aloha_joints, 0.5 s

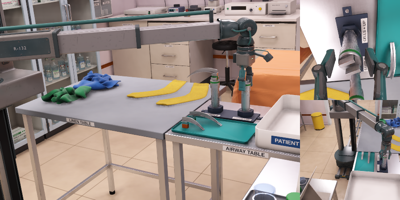R joints -35 90 279 279 0 -90 -141, 885 583 134, 0 0 -100, -7 -100 0, 54. Torso joints 689. Base. Camera 1406 -881 608, -53 79 -32, 84 53 -7
[-0.610, 1.573, 0.279, 0.279, 0.000, -1.573, -2.459, 0.56, 0.689, 0.000, 0.000, 0.000]

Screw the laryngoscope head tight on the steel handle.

[-0.609, 1.573, 0.279, 0.279, 0.001, -1.572, -2.640, 0.27, 0.689, 0.000, 0.000, 0.000]
